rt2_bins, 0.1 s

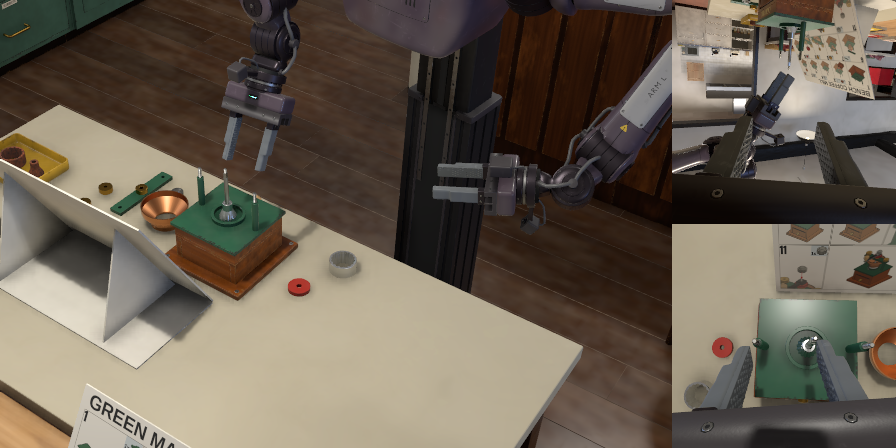R 446 -52 218, 49 11 -87, 22 -97 0, 54. L 281 242 228, 48 -87 -12, 88 48 0, 53. Base. Camera 1402 938 1200, -60 -49 -63, -65 76 3

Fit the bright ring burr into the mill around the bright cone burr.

0 119 142 120 128 128 145 102 128 128 128 128 128 128 133 128 128 128
